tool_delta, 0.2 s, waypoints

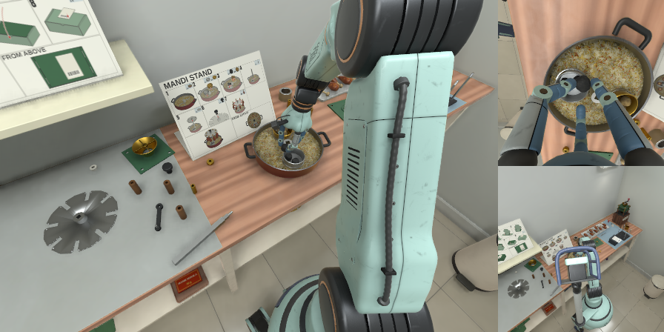R 130 557 527, -13 99 -5, -9 4 100, 41, tips 0 -17 149, 16 17 156, -39 22 147. Base. Head -32 52. Camera 670, 0 79 62, 100 0 0

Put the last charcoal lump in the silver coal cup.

R469505498501499490498t500501499i499498500m500500500 B500500500
